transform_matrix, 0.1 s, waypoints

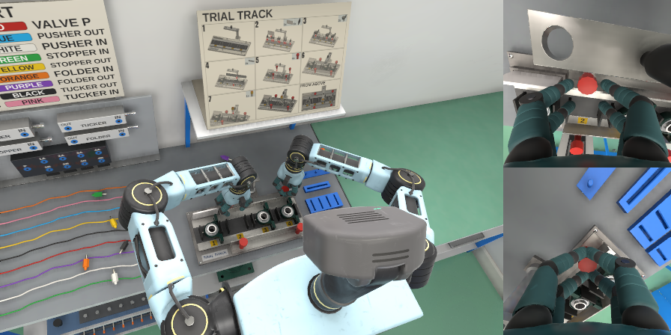R 459 -188 63, -7 0 -100, -73 -68 6, 0, tips 19 -6 130, 19 4 130, -19 6 130, -19 -3 129. L 439 9 65, 0 0 -100, 14 -99 0, 36, tips 18 26 131, 19 -26 131, -19 -26 131, -19 26 131. Base. Camera -2 256 1107, 46 -29 -84, -30 -94 15
right matrix: 0.683 -0.727 -0.075 0.459 -0.729 -0.684 -0.002 -0.188 -0.050 0.056 -0.997 0.063; gripper: 0.000; thumb: 0.019 -0.006 0.130; index: 0.019 0.004 0.130; middle: -0.019 0.006 0.130; ring: -0.019 -0.003 0.129
left matrix: 0.990 0.142 -0.002 0.439 0.142 -0.990 0.004 0.009 -0.001 -0.004 -1.000 0.065; gripper: 0.036; thumb: 0.018 0.026 0.131; index: 0.019 -0.026 0.131; middle: -0.019 -0.026 0.131; ring: -0.019 0.026 0.131
base: 0.000 0.000 0.000

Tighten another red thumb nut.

right matrix: 0.355 -0.932 -0.072 0.459 -0.935 -0.355 -0.003 -0.187 -0.022 0.068 -0.997 0.065; thumb: 0.019 0.021 0.112; index: 0.019 -0.033 0.100; middle: -0.019 -0.033 0.100; ring: -0.019 0.032 0.100
left matrix: 0.904 0.428 0.003 0.439 0.428 -0.904 0.000 0.003 0.003 0.001 -1.000 0.065; thumb: 0.018 0.027 0.131; index: 0.019 -0.027 0.131; ring: -0.019 0.025 0.131
